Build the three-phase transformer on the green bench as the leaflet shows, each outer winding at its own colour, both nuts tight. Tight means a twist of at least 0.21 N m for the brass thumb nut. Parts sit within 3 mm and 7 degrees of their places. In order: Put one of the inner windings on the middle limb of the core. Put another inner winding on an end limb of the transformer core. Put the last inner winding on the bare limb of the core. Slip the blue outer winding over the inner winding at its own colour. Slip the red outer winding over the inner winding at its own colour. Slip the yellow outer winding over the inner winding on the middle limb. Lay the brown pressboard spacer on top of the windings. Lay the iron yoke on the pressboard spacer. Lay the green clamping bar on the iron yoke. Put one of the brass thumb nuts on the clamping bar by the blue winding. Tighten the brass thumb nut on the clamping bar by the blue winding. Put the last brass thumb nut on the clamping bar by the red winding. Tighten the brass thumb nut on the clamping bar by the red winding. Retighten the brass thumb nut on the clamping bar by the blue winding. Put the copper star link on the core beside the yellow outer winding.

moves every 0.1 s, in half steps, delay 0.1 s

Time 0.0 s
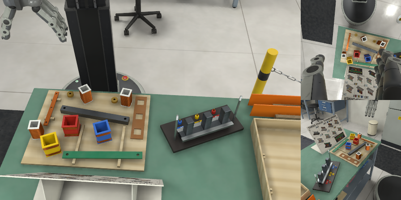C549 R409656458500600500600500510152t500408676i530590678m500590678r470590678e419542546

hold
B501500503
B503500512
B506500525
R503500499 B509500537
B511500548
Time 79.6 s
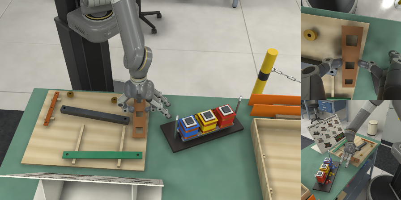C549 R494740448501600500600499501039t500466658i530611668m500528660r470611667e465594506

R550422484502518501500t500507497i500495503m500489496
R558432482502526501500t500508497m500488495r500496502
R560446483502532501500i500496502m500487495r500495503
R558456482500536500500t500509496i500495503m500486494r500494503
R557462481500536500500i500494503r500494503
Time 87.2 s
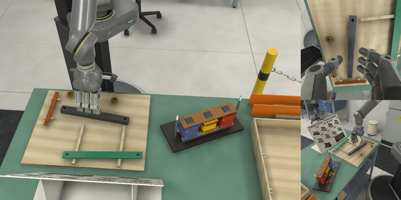C549 R449729445500600500478500402038t500468674i530529677m500530677r470530677e459589512

R499534502i500504501r500504501
R500520500t500497501
R500508500
hold
hold
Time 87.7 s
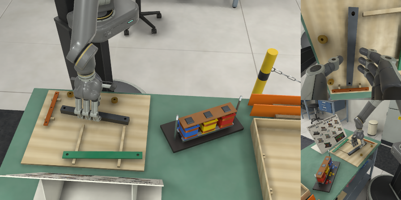C549 R448736445500600500478500402045t500465676i530533678m500533678r470534678e460592508

hold
R500510500
R500520500
R500526500
R500528500t500504500i500495500m500496500r500495500
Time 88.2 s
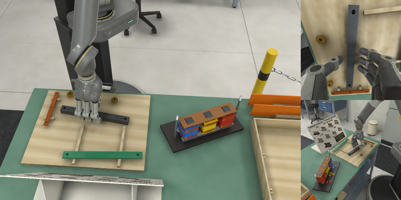C549 R448739445500600500478500402045t500465676i530533678m500533678r470534678e460592507

R498524499t500505500m500495500
R498514499t500505500i500495500m500495500r500494500
R500506500500500500500t500505500i500495500m500495500r500494500
Rt500505500i500495500m500495500r500495500
Rt500505500i500495500m500495500r500495500
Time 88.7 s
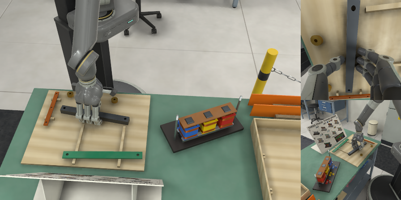C549 R448743445500600500478500402032t500471676i530526678m500526678r470527678e460595503

Rt500505500i500495500m500495500r500495500
Rt500505500i500495500m500495500r500495500
Rt500505500i500495500m500495500r500495500
Rt500505500i500499500m500498500r500495500
Rt500505498i500497499m500497499r500497499
Rt500516494i500491497m500491497r500492497
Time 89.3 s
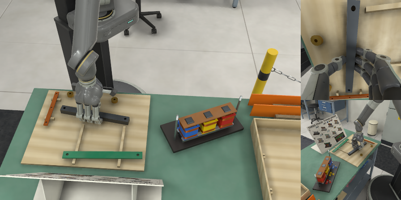C549 R448743445500600500478500402023t500475676i530521679m500521679r470521679e460595503

Rt500526488i500485494m500485494r500486494
Rt500529486i500483494m500484494r500484494
Rm500484494
R500502500
R500496500t500528487
R500488500
R502480501
R506470499
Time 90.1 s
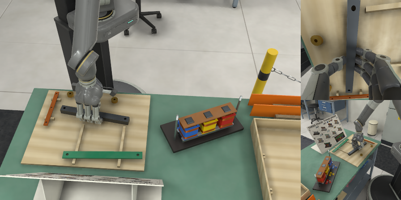C549 R448743445500600500478500402020t500477675i530520678m500520678r470520678e460594504

R526456495
R549438490500498500500
R574436487500492500500
R591442486500488500500
R599448484500486500500
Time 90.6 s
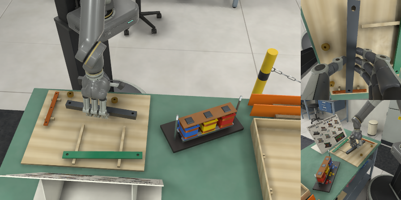C549 R458732443500600500481500402020t500477675i530520678m500520678r470520678e463591511

R599452484500484500500
R599454484500482500500
R599454484500480500500
R599454484500480500500
R601456485500480500500
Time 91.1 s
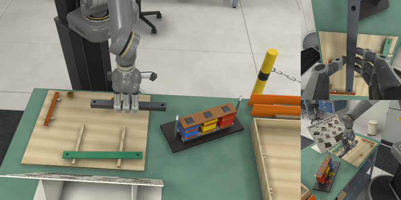C549 R486720439500600500497500400020t500477675i530520678m500520678r470520678e471590516

R602456483501480498500
R600456482501480498500
R599454484498480499500
R599454484498480499500
R599454484500482500500
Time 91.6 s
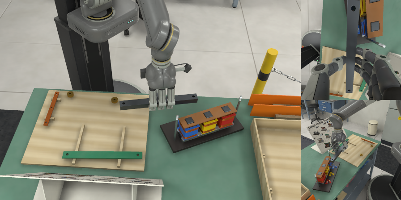C549 R514709434499600500516500401020t500477675i530520678m500520678r470520678e479594514

R598456483500482500500
R599458484499484497500
R598460486499486497500
R591468486498488499500
R579478486498490499500
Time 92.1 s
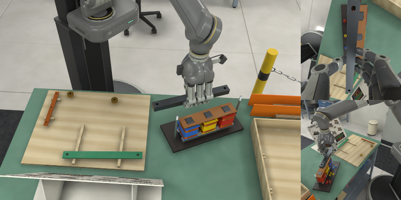C549 R541699430500600500532501405020t500477675i530520678m500520678r470520678e490603509

R560494490
R537508493
R517514496
R503510499
R497502501
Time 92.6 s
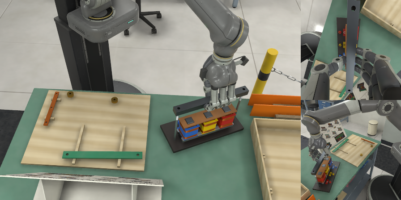C549 R556701427499600500536500407020t500477675i530520678m500520678r470520678e498612504

hold
R499492502
hold
hold
Rt500527488i500483493r500484494
hold
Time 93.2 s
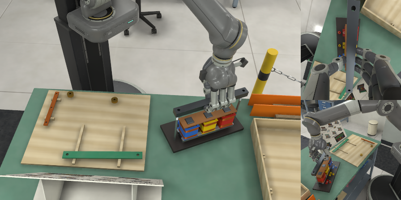C549 R556702427500600500536500407020t500477675i530520678m500520678r470520678e498612504

R496492502
hold
hold
hold
R498494503497500498500
R497498505495502497500
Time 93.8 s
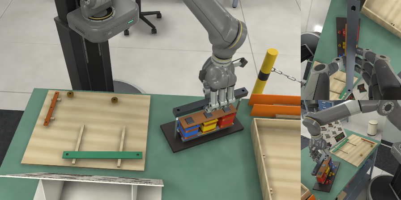C549 R556702427500600499536499407020t500477675i530520678m500520678r470520678e498611505

R498500503
R499502502
R497502501
R499500502
R499498502
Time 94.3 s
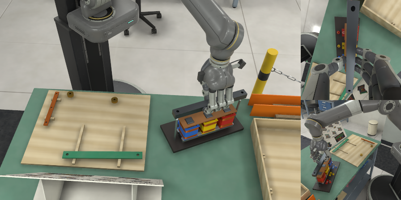C549 R555705427501600498535497406020t500477675i530520678m500520678r470520678e497610506

hold
hold
R499492502
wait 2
R499500502
R497510501
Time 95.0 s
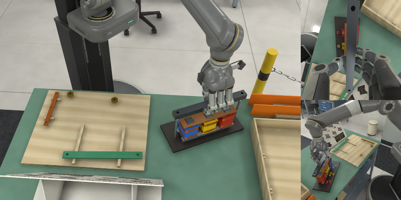C549 R556706427501600498535497406020t500477675i530520678m500520678r470520678e497610506

R499520502
R499522502
R499522502
R499522502
R499518502
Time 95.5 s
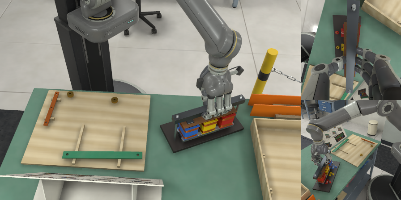C549 R555713427501600498535497406020t500477675i530520678m500520678r470520678e498612504

R499508502
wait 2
R499498502t500514495i500491497m500492497r500492497
Rt500499500i500499500m500499500r500499500
Rt500499500i500501500m500501500r500501500
Rt500498500i500503500m500503500r500503500
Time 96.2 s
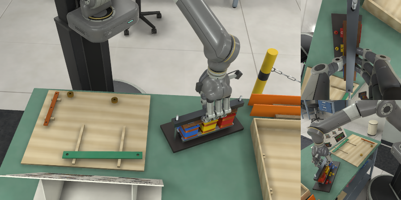C549 R555716427501600497535497406024t500475676i530521679m500522678r470522678e499613504

Rt500497500i500504500m500504500r500504500
R499498502t500492500i500510500m500509500r500509500
R500486500t500490500i500510500m500510500r500509500
R496470500t500493500r500507500
R475454491
R450450486
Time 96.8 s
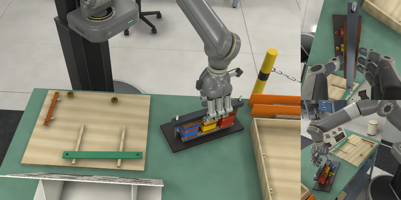C549 R555712427501600497535497406043t500466676i530532679m500532678r470532678e497611505

R425460477500504500500
R409476472500508500500
R400490468503510499500
R398500467503512499500
R400504468502514501500
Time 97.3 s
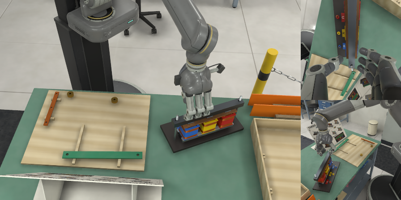C549 R531704420502600498529497404045t500465676i530533679m500533678r470533678e485603504

R400506471502514501500
R399506470502514501500
R398506467502514501500
R400506468502514501500
R401506469502514501500
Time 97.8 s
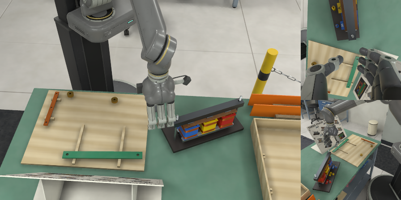C549 R506706412501600499517499402045t500465676i530533679m500533678r470533678e478601501

R400508468501514503500
R400512468501512503500
R403520471500512500500
R406534473500512500500
R415552473500510500500
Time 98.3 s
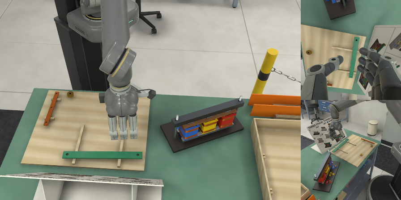C549 R476710403501600500504500400045t500465676i530533679m500533678r470533678e467604493

R429568477499506502500
R450578486
R468578492500502500500
R484568495
R492554497
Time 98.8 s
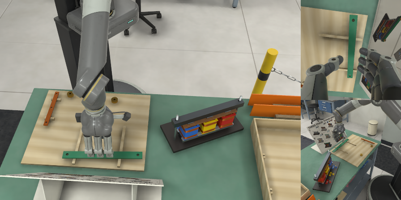C549 R461730399500600501499501400045t500465676i530533679m500533678r470533678e464613484

R498534499
R500520500
R500508500
hold
hold
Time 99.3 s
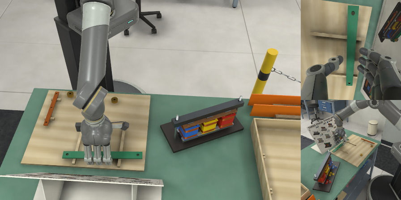C549 R461737398500600500499500400045t500465676i530533679m500533678r470533678e464615482

R502500501
hold
R500504500
R500510500
R500518500
R500524500
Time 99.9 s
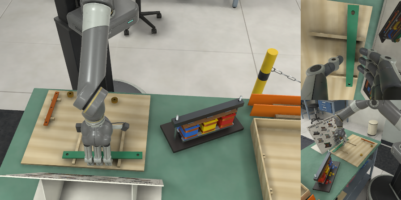C549 R461739398500600500499500400045t500465676i530533679m500533678r470533678e464616481

R500524500t500508500i500491500m500491500r500491500
R500516500t500512500i500487500m500488500r500487500
R500508500m500488500
Rt500504499i500497499m500498499r500498499
Rt500512496i500494498m500494498r500494498
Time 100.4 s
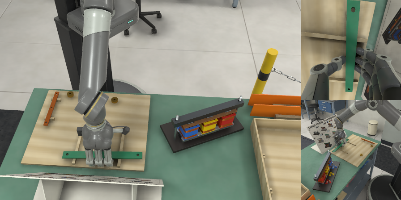C549 R461743398500600500499500400026t500474676i530522679m500523678r470523678e464618480

Rt500521492i500489496m500490496r500489496
Rt500523490i500487495m500488496r500487495
Rm500488496
Rt500522491i500486496m500487496r500486496
hold
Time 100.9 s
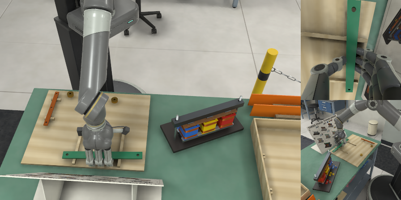C549 R461743398500600500499500400022t500477675i530522678m500522677r470522677e464618480

hold
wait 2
Rt500520492i500487495m500488496r500487495
hold
hold
R501488498t500519493i500488496m500489497r500488496
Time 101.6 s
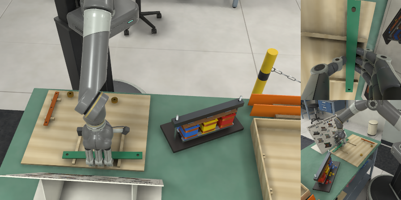C549 R461743398500600500499500400022t500476675i530522678m500522678r470522678e464618480

R501474498
R502450501
R507430504
R517414506
R530406509i500489496r500489496
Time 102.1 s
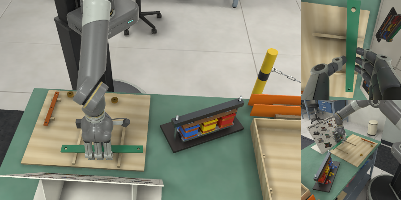C549 R463728399500600500499500400022t500476675i530522678m500522678r470522678e464611486

R546410512502496501500t500519493m500490497
R559420518502492501500
R573434522500490500500
R583448525500490500500
R591462528502488501500
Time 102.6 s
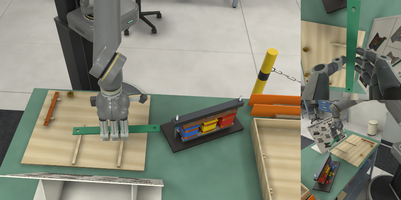C549 R477709403500600499505499400022t500476675i530522678m500522678r470522678e468604494

R598472528502488501500
R597478529500488500500
R597478529500486500500
R595478528500486500500
R597482529501486498500
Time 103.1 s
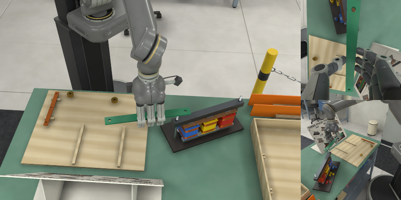C549 R504702411500600499517499401022t500476675i530522678m500522678r470522678e476601501

R597482529500486500500
R597480529500488500500
R599480531501488498500
R597482529500488500500
R597488529500488500500
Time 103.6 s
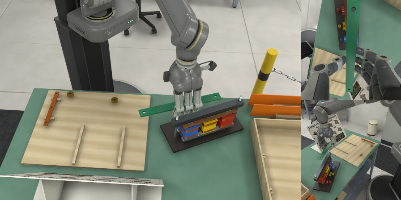C549 R531696419500600500529500404022t500476675i530522678m500522678r470522678e485603504

R596496531500490500500
R585510527500494500500
R573522522501496498500
R548534513
R524540508
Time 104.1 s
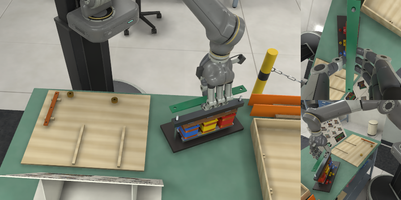C549 R555700427500600500536500407022t500476675i530522678m500522678r470522678e497611504

R508532503
R502520501
hold
hold
R498498499
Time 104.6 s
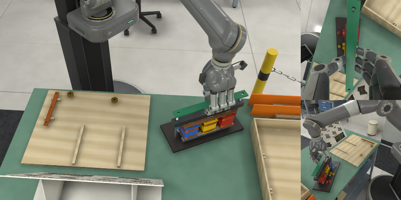C549 R556705427500600500536500407022t500476675i530522678m500522678r470522678e498612504

hold
hold
R497504501497500498500
R496508502495500497500
R498508503497500498500
R500508500
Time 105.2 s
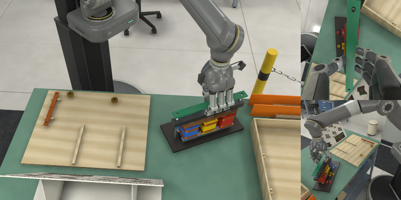C549 R556707427502600498536497407022t500476675i530522678m500522678r470522678e497611505

R500508500
R498506499
R498504499
R500504500
hold
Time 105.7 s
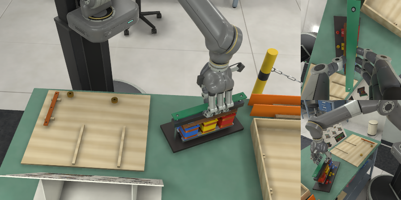C549 R556708427502600498536497407022t500476675i530522678m500522678r470522678e497611504

hold
hold
R500506500
R500514500
R500522500
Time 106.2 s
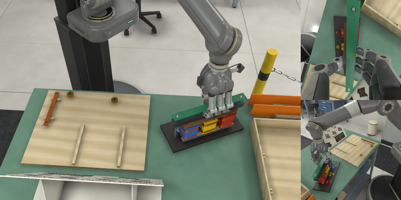C549 R556710427502600498536497407022t500476675i530522678m500522678r470522678e497611504

R498522499
R497518501
R499510502
R500504500
hold
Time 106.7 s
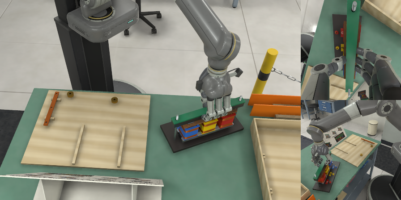C549 R555714427502600498536497407022t500476675i530521678m500522678r470522678e498613503

hold
Rt500513496i500495499m500494498r500496500
Rt500497504i500518505m500511504r500521506
Rt500464508i500557504m500540506r500559503
Rt500445506i500584490m500557503r500588486
R500502500t500443499i500573481m500552498r500571481
Rt500460493i500542481m500534493r500546477
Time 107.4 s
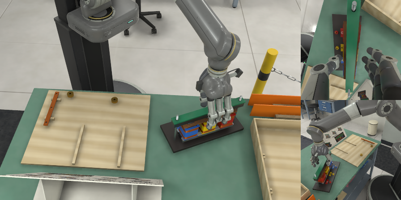C549 R556715427502600498536497407104t500440684i530588679m500567684r470591678e498613503

Rt500478493i500518489r500521485
Rt500488495i500514489r500512490
Rt500492497i500511491
R500492500t500496498
R500480500
